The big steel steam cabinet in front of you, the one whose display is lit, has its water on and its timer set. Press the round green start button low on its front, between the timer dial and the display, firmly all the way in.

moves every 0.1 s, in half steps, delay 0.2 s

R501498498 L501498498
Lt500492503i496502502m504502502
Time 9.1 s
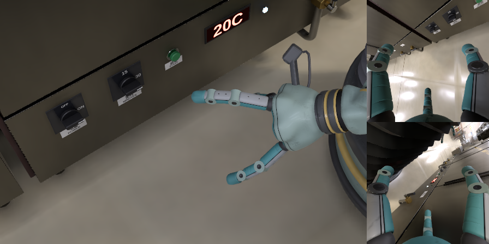C555 R614653495439541433421461547142t500418647i571541647m429541647e711622501 L509665361417550524544534583142t500582647i571459647m429459647e625617337

Lt500463510i487506506m512507506
Lt500431507i466516510m532519510
Lt500407489i448526507m550530507
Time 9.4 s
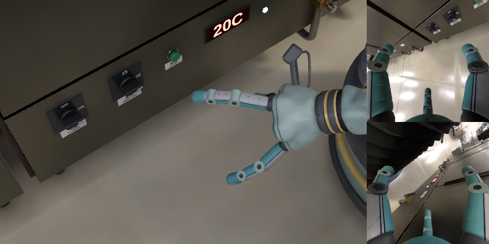C555 R614653495439541433421461547142t500418647i571541647m429541647e711622501 L509665361417551524544534583142t500578648i570460647m430460647e625617337

Lt500421477i457521504m541524505
Lt500452478i474513501m525515501
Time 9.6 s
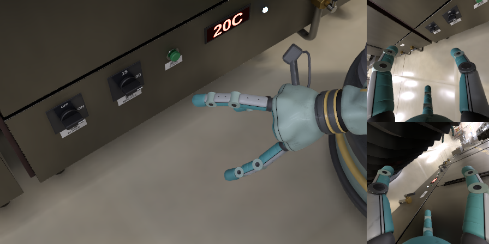C555 R614653495439541433421461547142t500418647i571541647m429541647e711622501 L509665361417551524544534583090t500535657i553467654m446469654e625617337

Lt500481488
Li492505498m509505497
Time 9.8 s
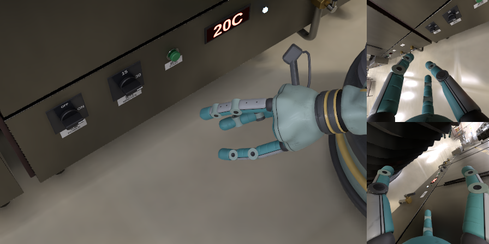C555 R614653495439541433421461547142t500418647i571541647m429541647e711622501 L509665361417551524544534583036t500481641i523482657m474485657e625617337

Lt500507505i488509490m511506490
Lt500514508i493508473m508504472
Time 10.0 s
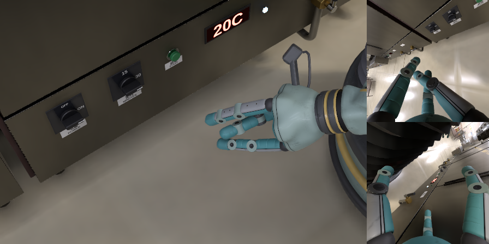C555 R614653495439541433421461547142t500418647i571541647m429541647e711622501 L509665361417551524544534583036t500472634i519484657m479488657e625617337

Lt500522511i500504458m501500459
Lt500521508i509498462m494496465
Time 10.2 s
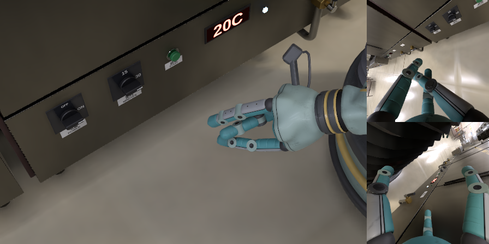C555 R614653495439541433421461547142t500418647i571541647m429541647e711622501 L509665361417551524544534583019t500475637i509491652m488494651e625617337

Lt500522510
Lt500516507i499498486m499496487
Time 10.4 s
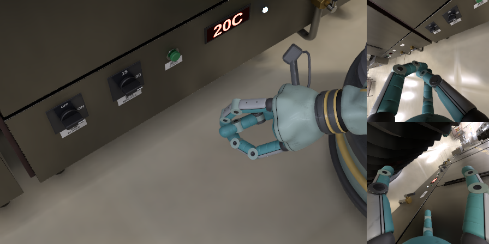C555 R613653495439541433421461547142t500418647i571541647m429541647e711622501 L509665361417551524544534583015t500479638i512495629m487495628e625617337

Lt500506502i502498497m498498494
Li502499498
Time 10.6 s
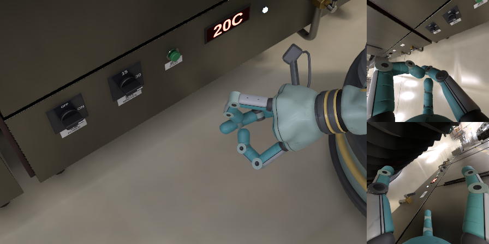C555 R613653495439541433421461547142t500418647i571541647m429541647e711622501 L509665361417551524544534583008t500497646i515492611m485492613e625617337

L501510511499504502500
L502526526495510503500i501499499
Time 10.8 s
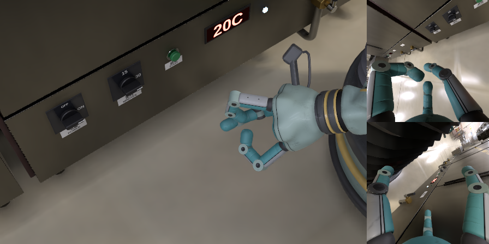C555 R613653495439541433421461547142t500418647i571541647m429541647e711622501 L509665361417551524544534583008t500499646i515492609m484491609e625617337

L502550551492520504500
L503574575488528504500
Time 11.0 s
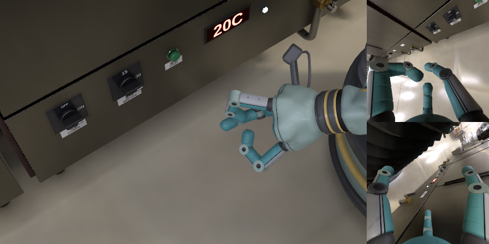C555 R614653495439541433421461547142t500418647i571541647m429541647e711622501 L509665361417550524545534582009t500500647i517491608m484490608e624617337

L501588593485534508500
L499596603483538507500
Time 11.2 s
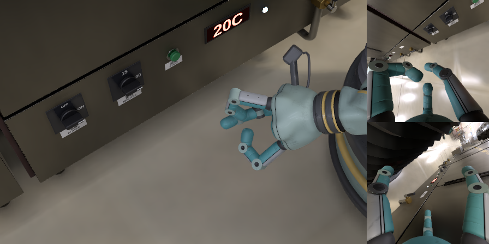C555 R614653495439541433421461547142t500418647i571541647m429541647e711622501 L509669366418550527549537579009t500500647i517490608m484490608e621617336

L493594609482540509500
L490590613481540506500
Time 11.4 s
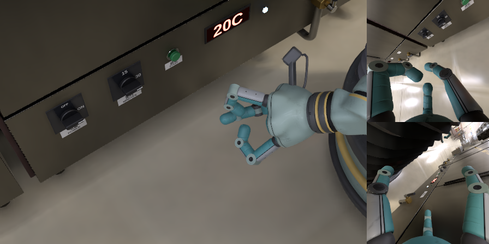C555 R614653495439541433421461547142t500418647i571541647m429541647e711622501 L509677373420550533555541573009t500500647i516490608m484490608e616619336

L483586614483540507500
L480582618483540507500
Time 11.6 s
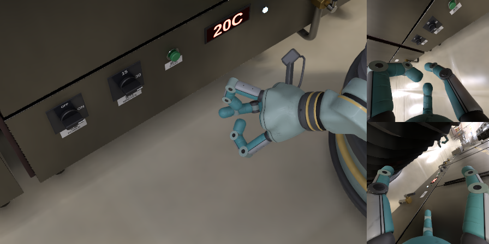C555 R614653495439541433421461547142t500418647i571541647m429541647e711622501 L509684382422550539561546564009t500500647i516490608m484490608e609621337

L473576620483540507500
L468572622481540506500
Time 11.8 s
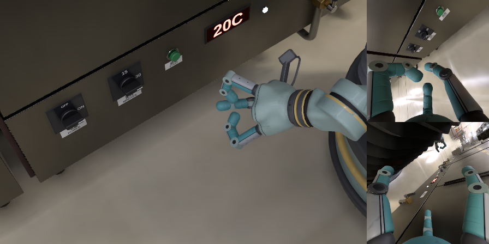C555 R613653495439541433421461547142t500418647i571541647m429541647e711622501 L508690389425550543566549558009t500500647i516490608m484490608e605623338

L462566622481540506500
L456560625480540508500
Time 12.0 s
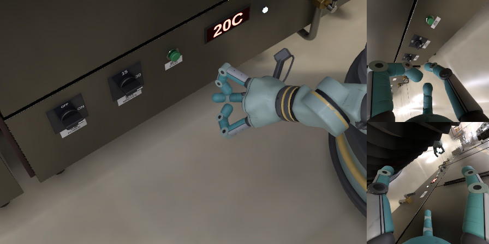C555 R613653495439541433421461547142t500418647i571541647m429541647e711622501 L505698401430551550571554545009t500500647i516490608m484490608e592626342

L456548612483536507500
L461534592487530506500
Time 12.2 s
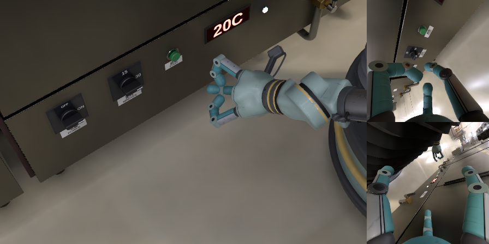C555 R613653495439541433421461547142t500418647i571541647m429541647e711622501 L503702409433552554574556537009t500500647i516490608m484490608e587628345

L472520560491520503500
L485510533
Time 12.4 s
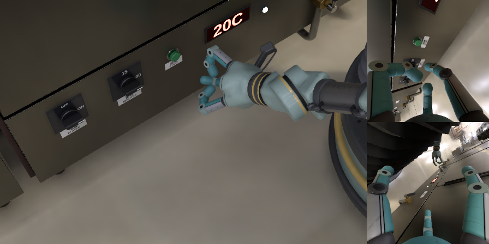C555 R613653495439541433421461547142t500418647i571541647m429541647e711622501 L499707421439553559576560524009t500500647i516490608m484490608e573629353

hold
hold
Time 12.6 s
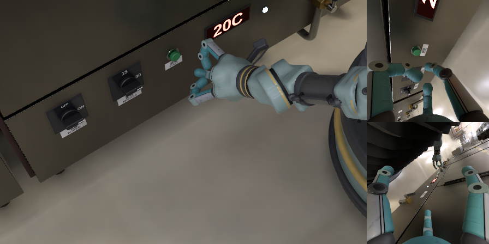C555 R613653495439541433421461547142t500418647i571541647m429541647e711622501 L497709425442554561576562519009t500500647i516490608m484490608e569629356

L500496500500502500500
L500496500
